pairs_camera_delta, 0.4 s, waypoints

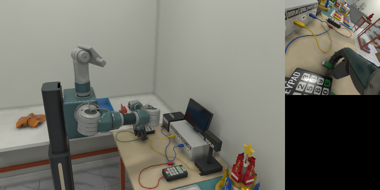R 5 283 1447, 13 91 40, 19 37 -91, 16, tips 15 31 124, 24 62 125, 6 60 125, -10 40 66, -22 40 60. Base. Camera 825, 2 -93 -38

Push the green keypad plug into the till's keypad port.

position x=+1 y=+0 z=+0 rotation rx=+0.0 ry=-0.1 rz=-0.1 grip=-16 thumb thumb_x=+0 thumb_y=+7 thumb_z=-2 index index_x=-1 index_y=-3 index_z=-1 middle middle_x=+0 middle_y=-4 middle_z=-1 ring ring_x=+0 ring_y=+0 ring_z=-2 little little_x=+1 little_y=+0 little_z=-1 | base forward=+0 left=+0 turn_left=+0.0
